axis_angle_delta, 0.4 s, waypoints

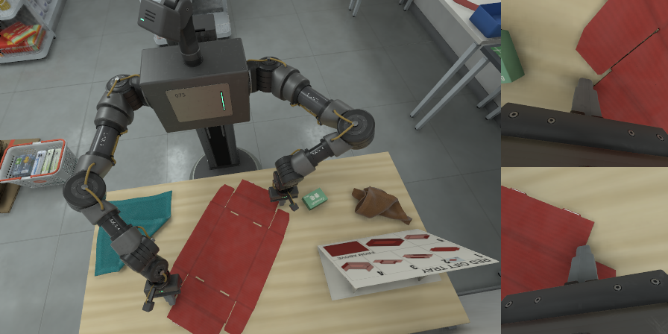R 750 -210 18, 50 2 -87, 0 -100 -2, 0. L 450 259 13, 10 1 -99, 0 -100 -1, 0. Base. Camera 756 98 995, -45 5 -89, 15 99 -2

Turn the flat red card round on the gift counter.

right position: 0.7 1.7 -0.3; rotation: 0.01 -1.00 -0.03 1.1
left position: -3.5 -1.4 -0.4; rotation: -0.06 1.00 0.00 3.8
base: 0.0 0.0 0.0
